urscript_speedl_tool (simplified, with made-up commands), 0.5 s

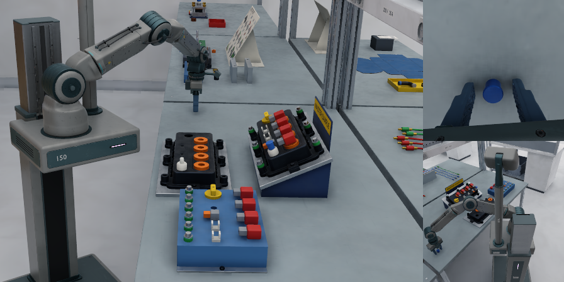R -42 763 2376, 0 100 0, 3 0 -100, 45. Base. Camera 780, 1 36 93, 100 -3 0

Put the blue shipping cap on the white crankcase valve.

speedl(in_tool([-0.001, 0.001, -0.009, 0.00, 0.00, 0.00]), a=5)
rq_move(231)
set_base([0.000, 0.000, 0.000])
